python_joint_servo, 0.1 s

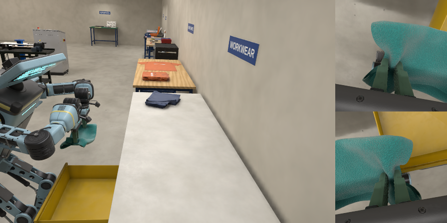R joints 117 28 -78 115 92 -101 88, 428 -85 942, 0 0 -100, -3 -100 0, 12. L joints 119 29 -79 113 93 -100 84, 435 92 943, 0 1 -100, -1 -100 -1, 12. Torso joints 367. Base. Camera 793 -1246 1614, 10 91 -39, 99 -9 5
right.servo_j([2.044, 0.492, -1.354, 2.000, 1.610, -1.768, 1.533])
right.gripper.move(0.012)
left.servo_j([2.073, 0.509, -1.386, 1.979, 1.625, -1.745, 1.463])
left.gripper.move(0.012)
torso.move(0.367)
base.move(0.000, 0.000, 0.000)

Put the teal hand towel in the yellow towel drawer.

right.servo_j([2.044, 0.492, -1.354, 2.001, 1.610, -1.769, 1.534])
right.gripper.move(0.006)
left.servo_j([2.073, 0.509, -1.385, 1.980, 1.626, -1.745, 1.464])
left.gripper.move(0.007)
base.move(-0.011, -0.036, 0.000)
